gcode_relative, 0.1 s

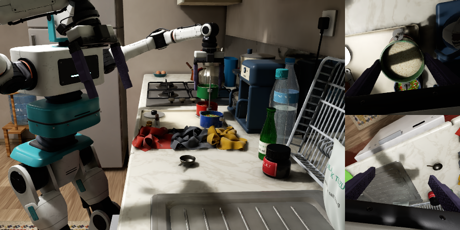R 508 -240 270, 38 0 -93, 0 100 0, 128. L 479 458 144, 0 0 -100, 83 55 0, 101. Base. Camera 1061 -867 446, -48 83 -29, 86 50 0

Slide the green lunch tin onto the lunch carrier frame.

T2 G91 G1 X0.2 Y0.0 Z-2.6 A0.0 B0.0 C0.0 S90.6
